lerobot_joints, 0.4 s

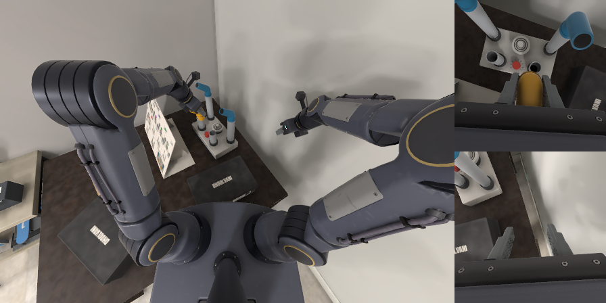R joints -53 16 -66 117 14 31 -40, 451 -247 336, 40 13 -91, 30 -95 0, 53. L joints -32 35 -36 90 24 45 -60, 565 125 338, 30 -30 -91, -72 -70 0, 35. Torso joints 589. Base. Head 0 59. Camera 41 -1 847, 52 0 -86, 0 -100 0
{"right_j1.pos": -53.4, "right_j2.pos": 15.6, "right_j3.pos": -66.0, "right_j4.pos": 117.5, "right_j5.pos": 13.6, "right_j6.pos": 30.7, "right_j7.pos": -40.5, "right_grip.pos": 48, "left_j1.pos": -31.9, "left_j2.pos": 35.1, "left_j3.pos": -35.9, "left_j4.pos": 90.2, "left_j5.pos": 24.5, "left_j6.pos": 44.7, "left_j7.pos": -59.8, "left_grip.pos": 32, "t1.pos": 588.5, "forward.pos": 0.0, "left.pos": 0.0, "turn_left.pos": 0.0, "pan.pos": 0.1, "tilt.pos": 58.9}

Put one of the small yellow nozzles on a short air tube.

{"right_j1.pos": -53.5, "right_j2.pos": 15.5, "right_j3.pos": -66.0, "right_j4.pos": 117.5, "right_j5.pos": 13.5, "right_j6.pos": 30.7, "right_j7.pos": -40.4, "right_grip.pos": 48, "left_j1.pos": -23.7, "left_j2.pos": 45.3, "left_j3.pos": -25.2, "left_j4.pos": 89.4, "left_j5.pos": 28.9, "left_j6.pos": 36.6, "left_j7.pos": -71.2, "left_grip.pos": 1, "t1.pos": 588.6, "forward.pos": 0.2, "left.pos": 0.0, "turn_left.pos": 0.0, "pan.pos": 0.1, "tilt.pos": 58.9}
